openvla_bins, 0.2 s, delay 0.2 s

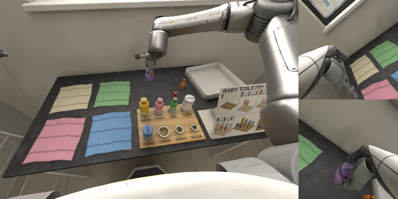R 3 -174 662, 0 61 79, -14 -79 60, 43, tips 13 19 134, 26 78 136, 7 78 135, -11 47 60. L -511 -113 344, 0 61 79, 14 78 -61, 104, tips 9 10 133, 25 -112 135, 7 -113 135, -11 -113 131. Base. Head -8 52. Camera 631, 0 -61 -79

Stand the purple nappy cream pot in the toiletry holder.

136 127 119 128 128 128 69 128 129 127 128 128 128 128 128 128 128 128 128 128 128 128 128 128 128 255 128 128 128 128 128 128 128 128 128 128 128 128 128 128 128 128 128
